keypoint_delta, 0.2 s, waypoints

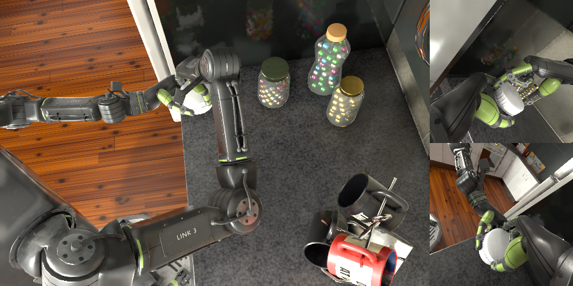R -132 837 556, 0 100 0, -68 0 73, 51, tips 10 2 124, 18 90 126, 7 45 63, -10 43 56, -22 42 51. L -131 867 558, 92 10 -38, -38 1 -92, 75, tips 16 -3 124, 23 -92 128, 7 -92 126, -10 -43 56, -22 -41 51. Camera 942, -9 90 44, 100 9 0

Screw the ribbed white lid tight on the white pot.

R500499500489501509513501491t521536496i499467495m500500500r500499500l501500500 L499501499510501519494501493t502469497i501506501m498519497r500500500l501501501
